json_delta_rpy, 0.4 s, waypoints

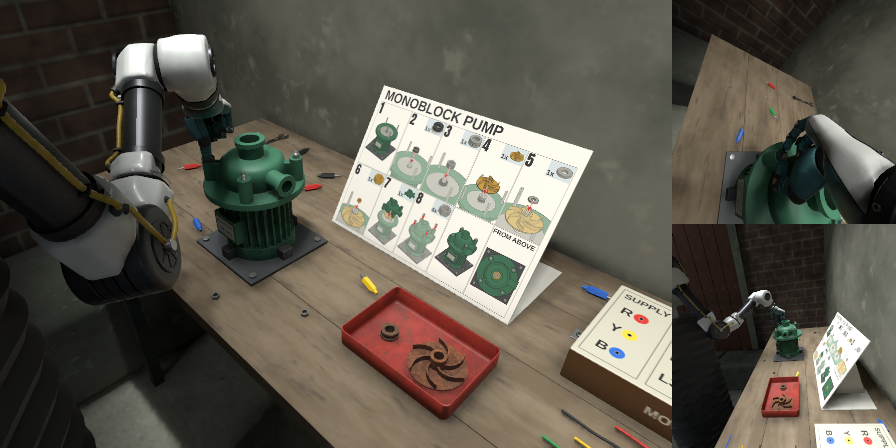R 504 -302 192, -2 -9 -100, 99 11 -3, 9, tips 18 30 105, 19 64 108, 6 45 63, -10 42 56, -22 42 51. Base. Camera -315 -438 592, 82 -9 -57, -12 -99 -1

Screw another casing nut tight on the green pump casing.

{"arm": {"position": {"x": 0.9, "y": 2.5, "z": 1.1}, "rotation": {"roll": 3.0, "pitch": 3.4, "yaw": 52.5}, "grip": 0.01, "thumb": {"thumb_x": -1.0, "thumb_y": 4.0, "thumb_z": 1.0}, "index": {"index_x": -1.0, "index_y": -5.0, "index_z": 0.0}, "middle": {"middle_x": 0.0, "middle_y": -1.0, "middle_z": 11.0}, "ring": {"ring_x": 0.0, "ring_y": -2.0, "ring_z": 10.0}, "little": {"little_x": 1.0, "little_y": -3.0, "little_z": 8.0}}, "base": {"forward": 0.1, "left": 0.0, "turn_left": 0.0}}
